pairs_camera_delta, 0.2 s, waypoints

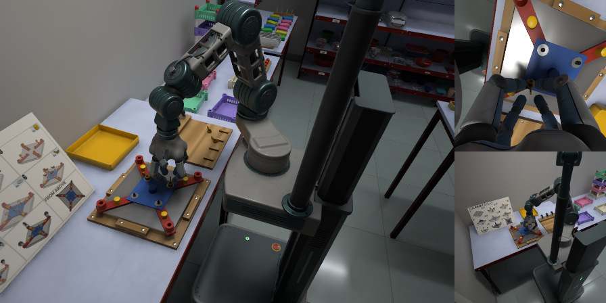R -182 74 948, -9 77 63, -73 -48 49, 29, tips 0 -24 158, 24 0 157, 0 24 157, -24 0 157. Base. Camera 754, 9 -77 -63

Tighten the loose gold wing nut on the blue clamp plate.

position x=+0 y=+0 z=+0 rotation rx=+1.9 ry=-16.9 rz=-14.0 grip=+1 thumb thumb_x=+0 thumb_y=+0 thumb_z=+0 index index_x=+0 index_y=+0 index_z=+0 middle middle_x=+0 middle_y=+1 middle_z=+0 ring ring_x=+0 ring_y=+0 ring_z=+1 | base forward=+0 left=+0 turn_left=+0.0
